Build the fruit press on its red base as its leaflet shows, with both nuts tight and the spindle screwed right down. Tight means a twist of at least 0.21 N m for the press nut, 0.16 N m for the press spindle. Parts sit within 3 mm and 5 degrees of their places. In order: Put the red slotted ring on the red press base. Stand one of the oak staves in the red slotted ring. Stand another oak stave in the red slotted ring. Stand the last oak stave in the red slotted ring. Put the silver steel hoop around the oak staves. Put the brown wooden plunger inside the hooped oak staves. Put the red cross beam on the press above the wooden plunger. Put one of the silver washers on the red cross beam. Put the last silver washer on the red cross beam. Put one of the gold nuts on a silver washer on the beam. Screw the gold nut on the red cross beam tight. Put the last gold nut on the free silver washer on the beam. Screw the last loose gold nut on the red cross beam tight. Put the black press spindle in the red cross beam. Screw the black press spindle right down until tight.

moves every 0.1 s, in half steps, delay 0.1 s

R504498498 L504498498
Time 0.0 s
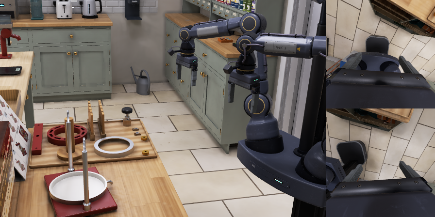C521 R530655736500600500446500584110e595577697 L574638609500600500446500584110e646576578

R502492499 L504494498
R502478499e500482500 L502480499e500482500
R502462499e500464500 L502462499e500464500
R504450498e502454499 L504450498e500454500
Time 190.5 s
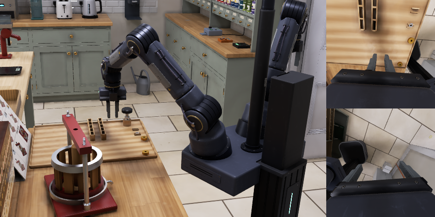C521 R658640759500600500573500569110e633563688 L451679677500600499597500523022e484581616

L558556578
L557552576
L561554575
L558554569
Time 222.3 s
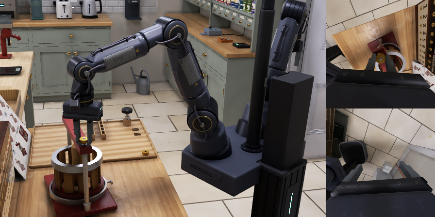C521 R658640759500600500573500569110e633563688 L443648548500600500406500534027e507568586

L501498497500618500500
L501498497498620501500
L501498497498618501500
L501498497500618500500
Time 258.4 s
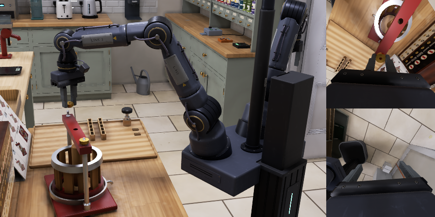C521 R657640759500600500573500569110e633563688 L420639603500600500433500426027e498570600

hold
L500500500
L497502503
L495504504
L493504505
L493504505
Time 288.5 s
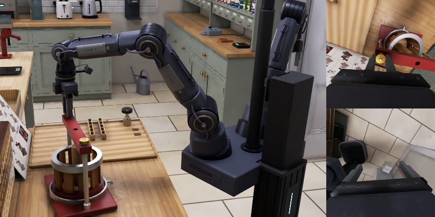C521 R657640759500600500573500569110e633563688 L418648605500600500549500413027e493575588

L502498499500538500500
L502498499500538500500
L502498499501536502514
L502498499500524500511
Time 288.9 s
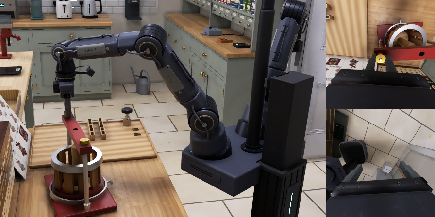C521 R657640759500600500573500569110e633563688 L418649605500600500523500403027e493576587

hold
hold
hold
hold
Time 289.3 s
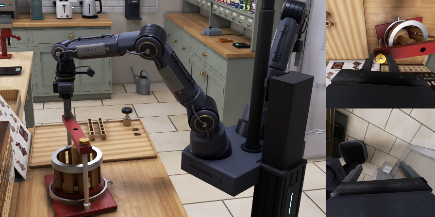C521 R658640759500600500573500569110e633563688 L418648605500600500516500401040e493576587

L501500497501492502500
L501500497500452500500
L504500498500410500500
L502498499500388500500
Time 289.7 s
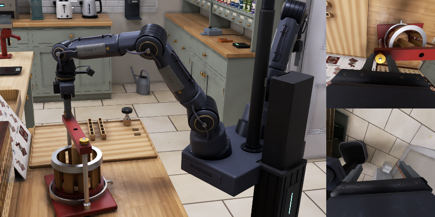C521 R658640759500600500573500569110e633563688 L418649605500600500538500407038e493575587

L502498499500382500500
L502498499502382499500
L502498499502382499500
L501498497500382500500
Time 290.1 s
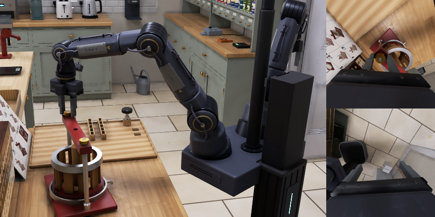C521 R657640759500600500573500569110e633563688 L418649605500600501594500467038e493575589

L501498497500382500500
L502500499500384500500
L502500499500388500500
L502498499500412500500
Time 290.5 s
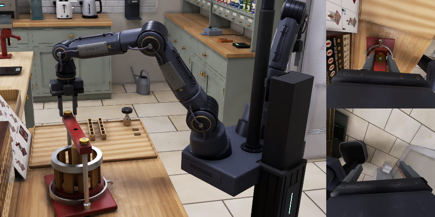C521 R658640759500600500573500569110e633563688 L418649605499600500582500557038e494574592

L502498499502440499500
L501498497502458499500
L501500497500462500500
L501500497500462500500
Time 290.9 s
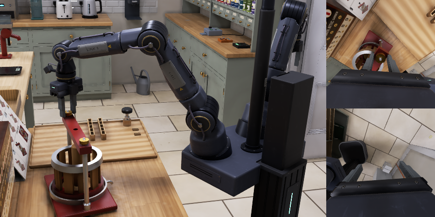C521 R657640759500600500573500569110e633563688 L418649605500600501556500583038e494574593

L502498499500456500500
L502498499499430498500
L502498499499402498500
L502500499500384500500
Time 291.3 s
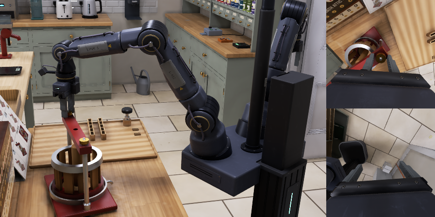C521 R658640759500600500573500569110e633563688 L418649605500600500519500598038e494573594

L502498499500380500500
L502498499500382500500
L502500499502382499500
L501500497500382500500
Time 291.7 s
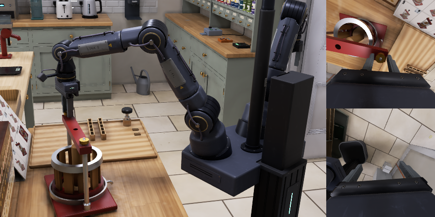C521 R658640759500600500573500569110e633563688 L418648605500600500439500579038e494573596

L501498497500380500500
L502498499500382500500
L502498499500388500500e502498504
L502498499500430500500
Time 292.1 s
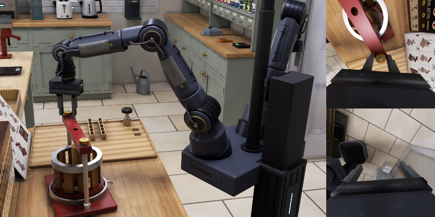C521 R658640759500600500573500569110e633563688 L418649605500600500400500505038e494573599

hold
L503500497501496502500
hold
L502498499500500500500
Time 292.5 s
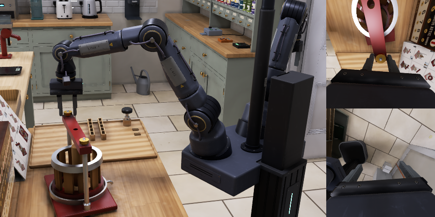C521 R657640759500600500573500569110e633563688 L418649605500600501401500484038e494572599

hold
hold
L501500497500500500462
hold
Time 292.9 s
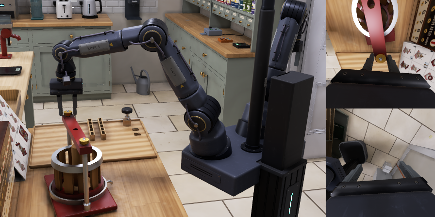C521 R657640759500600500573500569110e633563688 L418648605500600500401500484038e494572599

hold
hold
L502498499500508500500
L502498499500550500500
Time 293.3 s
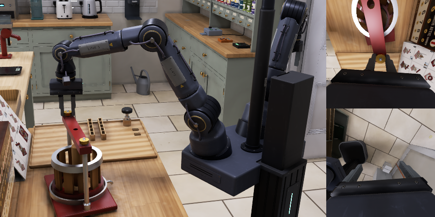C521 R658640759500600500573500569110e633563688 L418649605500600500401500484027e494572599

L502498499500594500500
L502498499500616500500
L502498499500624500500
L502498499500624500500
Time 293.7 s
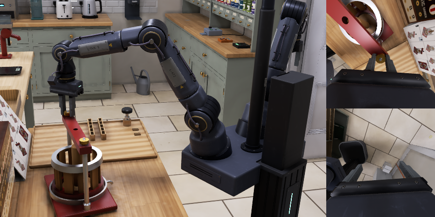C521 R657640759500600500573500569110e633563688 L418649605500600500412500548027e494573597

L502498499501622502500
L502498499501622502500
L502498499501622502500
L502498499501622502500
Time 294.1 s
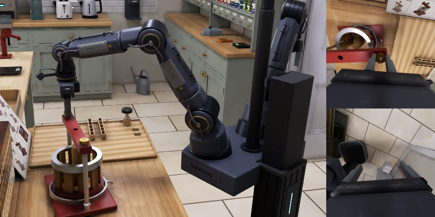C521 R657640759500600500573500569110e633563688 L418649605500600500482500598027e494573595

L502498499501624502500
L502498499501624502500
L502498499501620502500
L502498499501624502500
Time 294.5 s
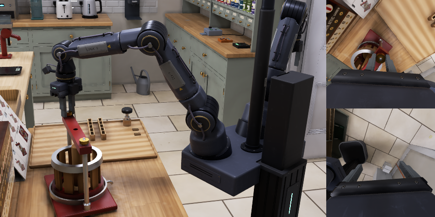C521 R657640759500600500573500569110e633563688 L418649605500600500565500576027e493574593

L502498499500618500500
L502498499500602500500
L502498499501582502500
L502498499501562502500
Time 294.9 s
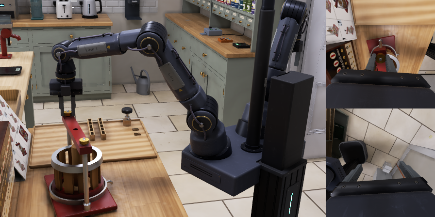C521 R657640759500600500573500569110e633563688 L418649605500600500600500508027e493574591

L502498499500546500500
L502498499500534500500
L502498499500526500500
L502498499500518500500
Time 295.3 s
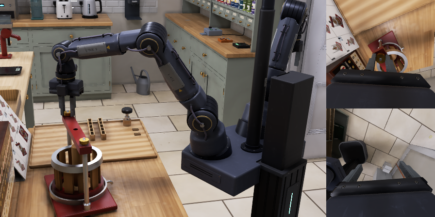C521 R657640759500600500573500569110e633563688 L418649605500600500597500476027e493574590

hold
L502498499500506500500
L502498499500506500500
L502498499500506500500
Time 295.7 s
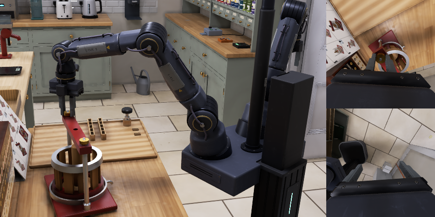C521 R657640759500600500573500569110e633563688 L418649605500600500596500472027e493574590

L502498499500506500500
L502498499500500500500
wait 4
L502498499500506500500
L502498499500512500500
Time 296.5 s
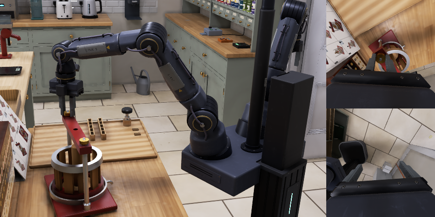C521 R657640759500600500573500569110e633563688 L418649605500600500596500471027e493575590

L502498499500512500500
hold
hold
L502498499500504500515
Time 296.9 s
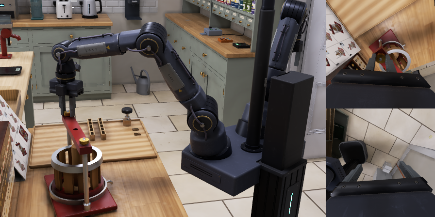C521 R657640759500600500573500569110e633563688 L418649605500600500594500466027e493575590

hold
hold
hold
hold
hold
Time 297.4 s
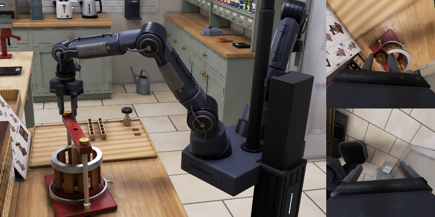C521 R658640759500600500573500569110e633563688 L418649605500600500594500465042e493575590

L501494497
L501472497500498500500
L502450506500494500500
L508462540
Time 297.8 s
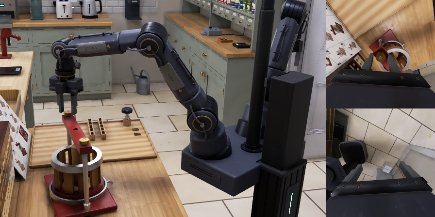C521 R657640759500600500573500569110e633563688 L418645605500600500594500466042e493574590

L513488579500496500500
L516516602500496500500
L516528608500494500500
L518534607500494500500
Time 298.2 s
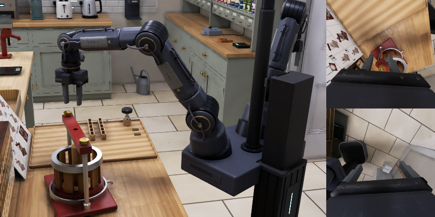C521 R658640759500600500573500569110e633563688 L420644622500600500595500469042e493574593

L519534605501494502500
L522534608500494500500
L524534607500494500526
L526534606502494499500
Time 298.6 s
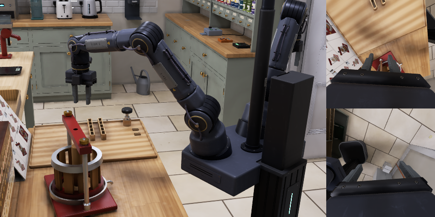C521 R658640759500600500573500569110e633563688 L424651645500600499596500474042e488576601

L528534605503492501500
L529532603501492502500
L532534606501492502500
L534534605500494500500
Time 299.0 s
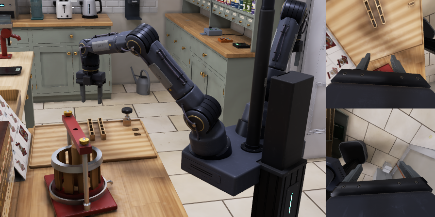C521 R658640759500600500573500569110e633563688 L430659667500600500598500479067e484580612

L535534602502494499500
L534534600502492499500
L537534597500492500500
L540534598501494502500
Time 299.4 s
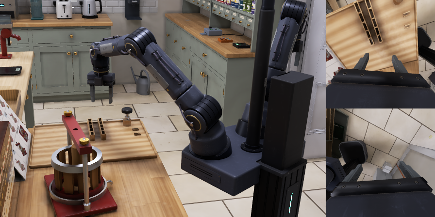C521 R658640759500600500573500569110e633563688 L437666689500600500599500484068e481585626

L543534599501494502500
L544534598502494499500
L546534598502494499500
L547534600502494499500
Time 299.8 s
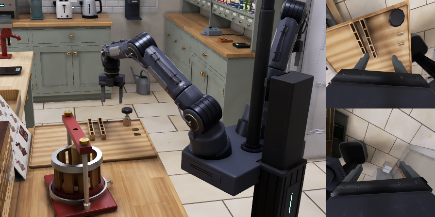C521 R658640759500600500573500569110e633563688 L446674710500600500599500489068e482593642

L547534595501494502500
L546534585501496502500
L541536574501496502500
L526538548
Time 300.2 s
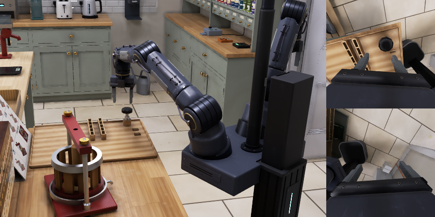C521 R658640759500600500573500569110e633563688 L456681730500600500600500492068e487604658

L511536521
L502522504502500499500
L499506498
hold
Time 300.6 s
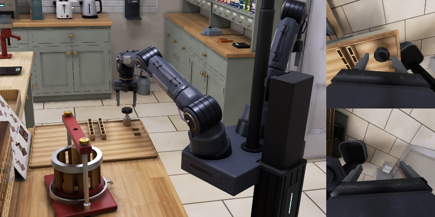C521 R658640759500600500573500569110e633563688 L458687734500600500600500493068e489611664

hold
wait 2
L500498494
L498498494
hold
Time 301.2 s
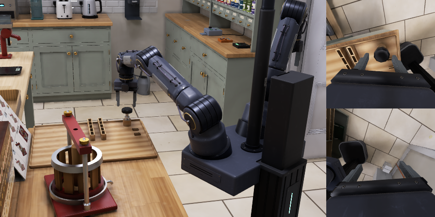C521 R658640759500600500573500569110e633563688 L459687735500600500600500493068e489611664

hold
hold
L507518495
L510534494
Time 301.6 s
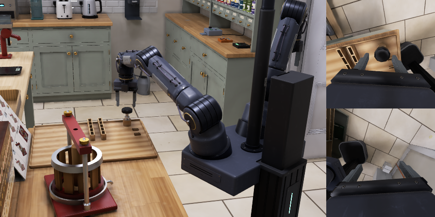C521 R658640759500600500573500569110e633563688 L458688734500600500600500493068e488611664

L508538493
L502528495
L498516496
L499506498
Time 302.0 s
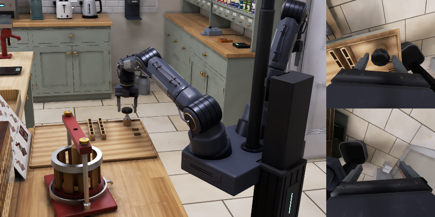C521 R658640759500600500573500569110e633563688 L460695734500600500600500493068e488612664

hold
L501498497500500500460
L501498497500500500460
L501498497502500499460
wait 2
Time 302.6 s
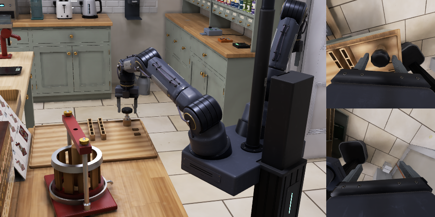C521 R658640759500600500573500569110e633563688 L460695734500600501600500493055e488612664

L498498496500500500460
L498498496500500500490
L498498496500500500490
L501498497500500500490
hold
L501498497
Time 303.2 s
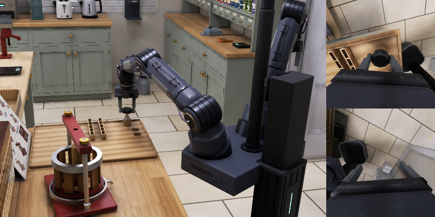C521 R658640759500600500573500569110e633563688 L460695734500600500600500493053e488612664

hold
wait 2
L501470497
L500440496500498500500
L496412484500490500500
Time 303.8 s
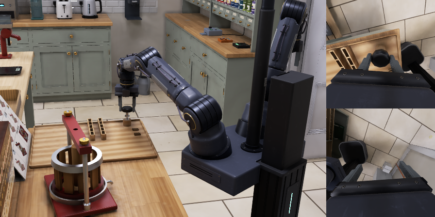C521 R658640760500600500573500569110e633563688 L460690734500600500600500494053e488610663

L492402469500478500500
L482414440500460500500
L473436414500442500500
L467454397500430500500e489434420
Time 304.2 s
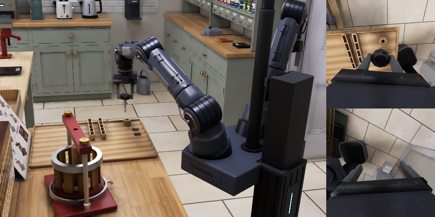C521 R658640760500600500573500569110e633563688 L457674725500600500599500515053e489600657

L466462395500424500500e494442422
L467462393499416498500
L470462394501412497500
L472464395500412500500
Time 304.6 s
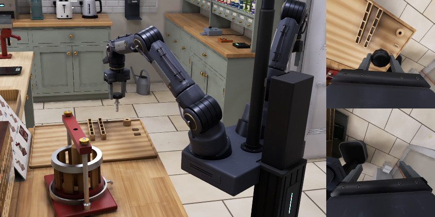C521 R658640759500600500573500569110e633563688 L450666704500600501575500566053e488587641

L474466398500410500500
L477466401500410500500
L478466403499412498500
L479468407499412498500
